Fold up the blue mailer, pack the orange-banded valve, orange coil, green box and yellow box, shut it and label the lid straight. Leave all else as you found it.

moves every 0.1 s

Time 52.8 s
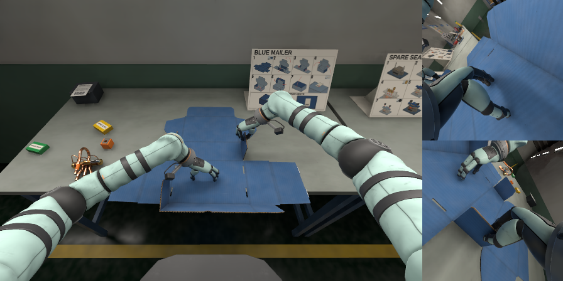C548 R530631374500600508400500503000t513530604i516541605m504541605e579574306 L490643334501600501400501501067t513500604i518420605m503421605e411598290 E500545

hold
R502499501 Lt497500500m500488501
hold
hold
Lm500487501
R500496496501500500500
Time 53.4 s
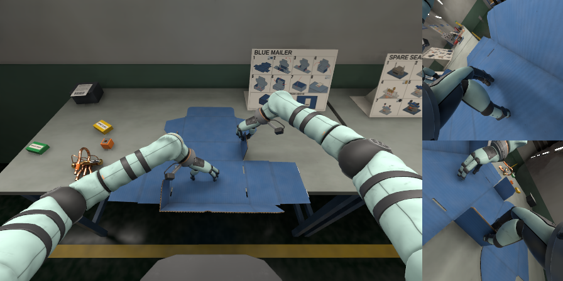C548 R530630374500600508400500503000t513530604i516541605m504541605e579574306 L490643334501600501400501501067t513500604i518420605m504421605e411598290 E500545

R500488488504500500500 Lt497500501
R501484480506500500500e535493487
R501484474507500500500 Lm499487500
R500487472506500500500 Lt496501500
R499490471506501500500 Lm498487500
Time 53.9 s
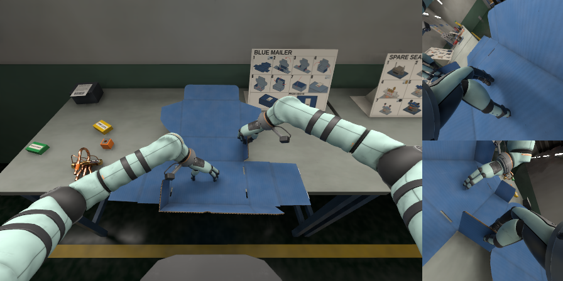C548 R530624362501598521400501504000t512530604i516540605m504541605e595572299 L490643334501600501400501501067t513500605i518420605m504420605e411598290 E500545

R497494472506504501500 L498511499t499500500i500503500m499497500
R495498473505508502500 Lt499495500i500506500m499502500
R493501476504512504500 Lt500489501i500508501m499504500
R491503480503514505500
R490505484503515505500 Lt500491501i500503501m499502501
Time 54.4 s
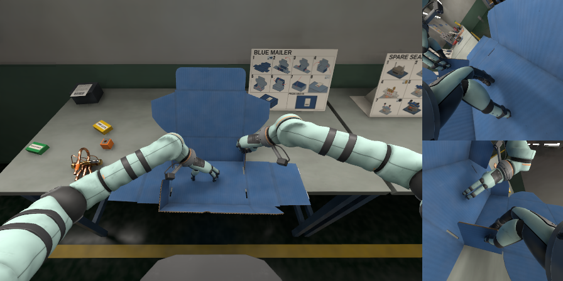C548 R526623350501595530403494523000t510530604i516540605m504541605e605572291 L490643334501600500400501501066t513501605i518423606m504421605e411598291 E500545

R489507486503515505500 Lt500493500i500502500
R490508487503515505500 Lt500494500
R490508488504516506500t506518493
R491509489504516506500 Lt500495501i500501501m500501501
R491510491503515506500
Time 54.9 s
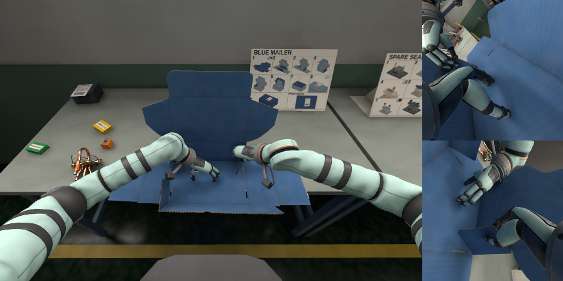C548 R522627344501593537414482548000t510531604i516540605m504541605e605585283 L490643334501600500400501502066t513501605i518423606m504421605e411598291 E500545

R493509494502511504500t507518493 Lt500496500i500499500
R497509497 Lt500497500m500500501
R499508499500502500500 Lt500495500i500501500m500501500
R500506501500501500500 Lt500496500i500501500
Lt500497500i500499500
